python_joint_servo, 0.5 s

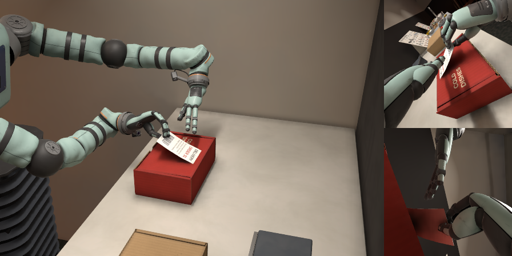R joints 62 -1 -68 69 -6 -131 114, 567 30 925, 70 -61 -38, 53 9 84, 0, tips 13 34 104, 17 44 104, 4 42 105. L joints 76 35 -42 46 130 -95 -42, 634 142 905, 1 -9 -100, -3 100 -9, 25, tips 47 -87 63, 23 -120 82, 4 -129 86. Torso joints 215. Base. Camera 738 -1020 1467, -8 89 -44, 100 9 0
right.servo_j([1.091, -0.024, -1.181, 1.205, -0.111, -2.281, 1.986])
right.gripper.move(0.000)
right.move_thumb(0.013, 0.034, 0.104)
right.move_index(0.017, 0.044, 0.104)
right.move_middle(0.004, 0.042, 0.105)
left.servo_j([1.319, 0.612, -0.727, 0.807, 2.261, -1.662, -0.737])
left.gripper.move(0.025)
left.move_thumb(0.047, -0.087, 0.063)
left.move_index(0.023, -0.120, 0.082)
left.move_middle(0.004, -0.129, 0.086)
torso.move(0.215)
base.move(0.000, 0.000, 0.000)

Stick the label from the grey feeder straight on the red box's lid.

right.servo_j([1.085, -0.046, -1.264, 1.117, -0.085, -2.330, 2.121])
right.move_thumb(0.013, 0.039, 0.102)
right.move_index(0.018, 0.041, 0.103)
right.move_middle(0.003, 0.039, 0.103)
left.servo_j([1.327, 0.501, -0.751, 0.739, 2.211, -1.609, -0.788])
left.move_thumb(0.046, -0.087, 0.063)
left.move_middle(0.004, -0.128, 0.086)
